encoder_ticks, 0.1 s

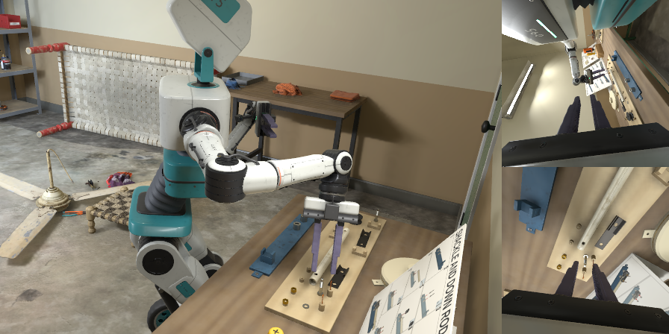R joints 122 88 -122 112 -105 104 -50, 332 -536 82, -12 -35 -93, 95 -31 0, 34. L joints 8 3 12 135 -82 95 53, 318 38 245, 5 -100 0, 0 0 -100, 24. Torso joints 296. Base. Camera -31 -1369 701, 18 91 -38, 98 -17 6
3435,3045,655,3326,848,3228,1482,34,2139,2076,2179,3582,1111,3123,2656,24,296,0,0,2048

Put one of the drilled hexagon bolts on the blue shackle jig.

3439,3063,663,3320,854,3224,1497,34,2139,2076,2179,3582,1111,3123,2656,24,296,0,0,2048
